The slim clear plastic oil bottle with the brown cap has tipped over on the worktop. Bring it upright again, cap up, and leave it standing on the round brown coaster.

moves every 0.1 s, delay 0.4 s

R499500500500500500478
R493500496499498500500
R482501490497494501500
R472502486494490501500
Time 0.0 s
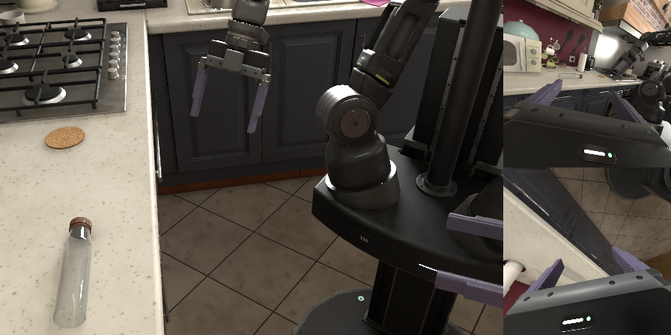C537 R487635467475590465594515471110e587573503 L569628375409507540541500591110e689590398

R467502482493489501500
R462502479493488502500
R459503476493487502500
R456504474492487502500
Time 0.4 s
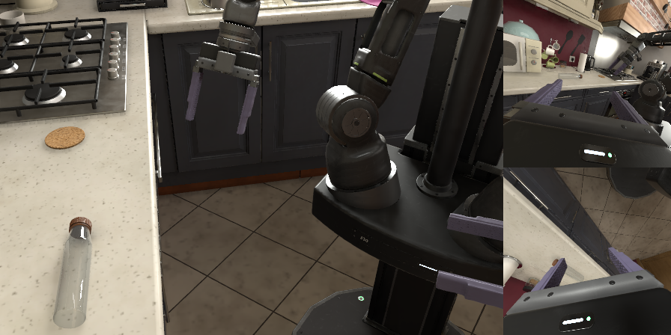C537 R480635463478588458597514478088e578569506 L569628374409507540540500591110e689590398

R455505473492488502500
R456507474493489503500
R457508474494490503500
R457509473494491502500
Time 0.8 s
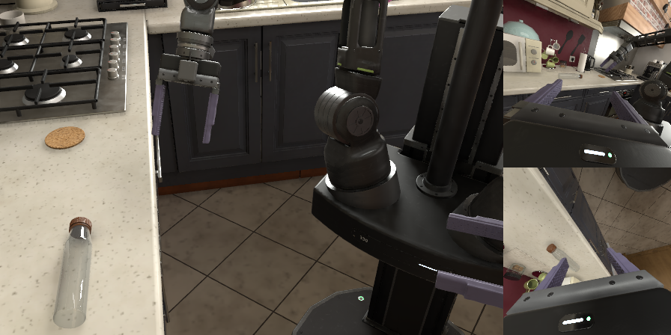C537 R462636452486583445599514496088e552565507 L569628375409507540540500591110e689590398

R458512473494492502500
R460515473495494502500
R463517474497496501500 L500499501
R469518475497497501500
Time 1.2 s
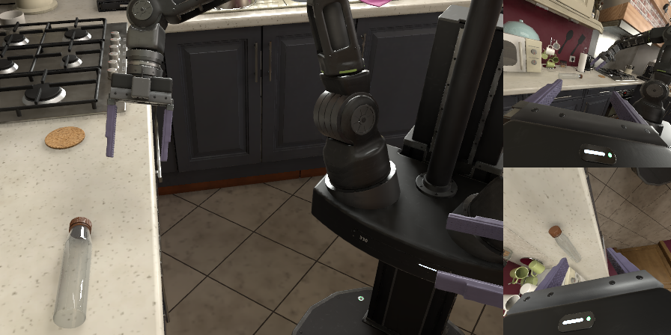C537 R445640442493578437598516510088e533565501 L569628375409507540540500591110e689590398

R476520477
R484520482499500501500
R490519485499500501500
R495514491
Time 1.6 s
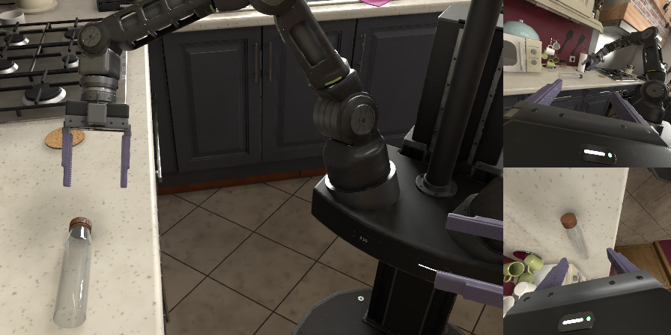C537 R427648428500574432597518519088e507574484 L568628375409507540540500591110e689590398

R499505497
hold
hold
hold
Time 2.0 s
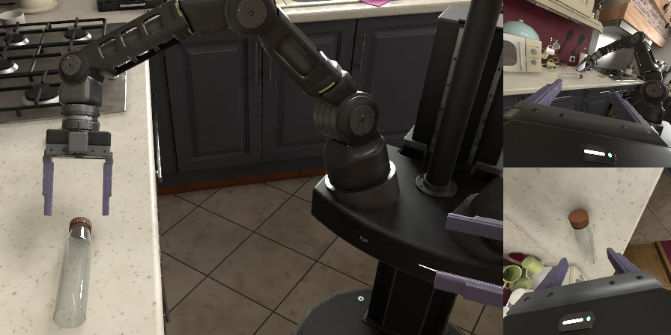C537 R421657421500573432596519520088e501579480 L568628374409507540540500591110e689590398

hold
hold
R501499501
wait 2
R501509497500500500481
R500519492
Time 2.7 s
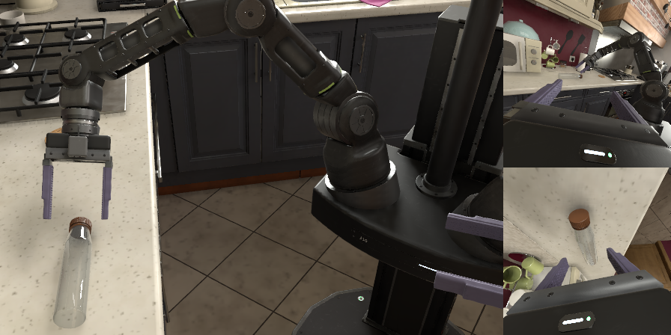C537 R421657421499573431596519519088e501579480 L568628375409507540541500591110e689590398

R499524489
R498524489
R499523490
R499519491500501501500
R500514493
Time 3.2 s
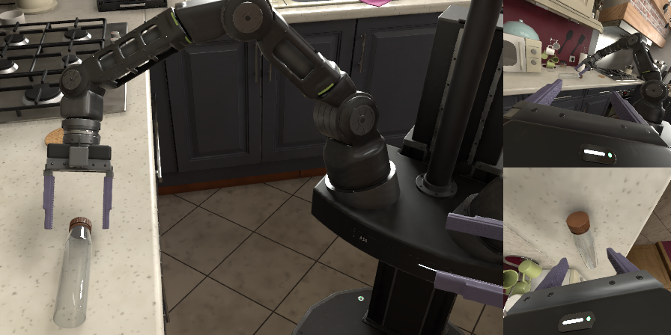C537 R421664418500573431596519519088e498582478 L568628375409507540540500591110e689590398

R500510495
R500505497
hold
hold
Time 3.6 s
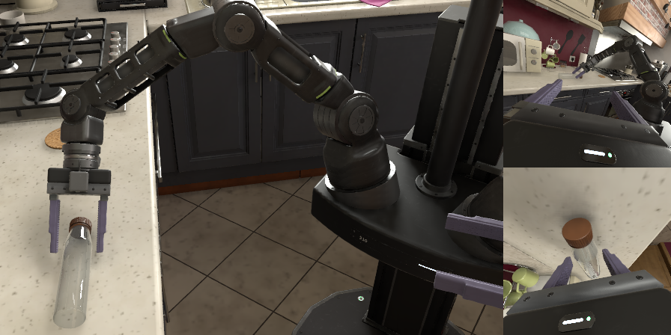C537 R420673413499573432596519519069e495585475 L568628375409507540541500591110e689590398

R501499501500500500460
R501499501500500500460
R501499501500500500460
hold
hold
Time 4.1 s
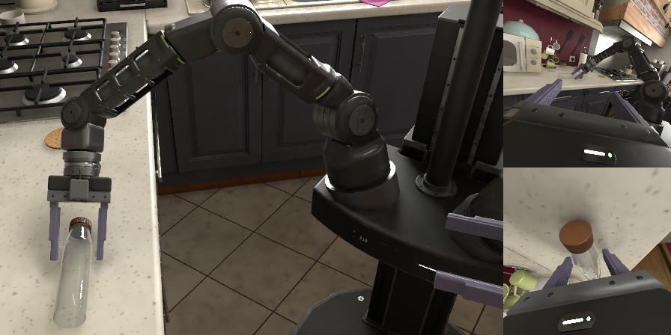C537 R420675412499573432596519519069e494586475 L568628375409507540541500591110e689590398

R501499501500500500460
R501499501500500500460
R501499501500500500490
R500499501500500500490
R500499501500500500490
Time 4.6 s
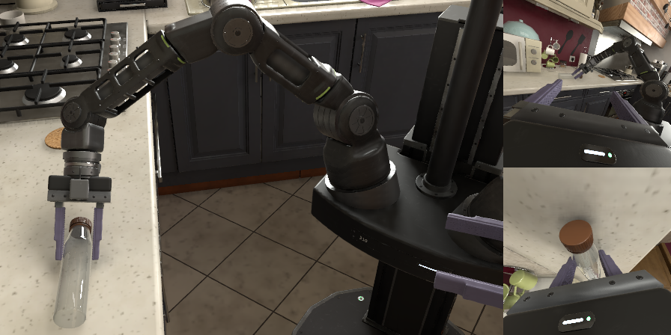C537 R420675413499573432596519519051e494586475 L568628375409507540541500591110e689590398

hold
hold
hold
hold
R501491500500499502500
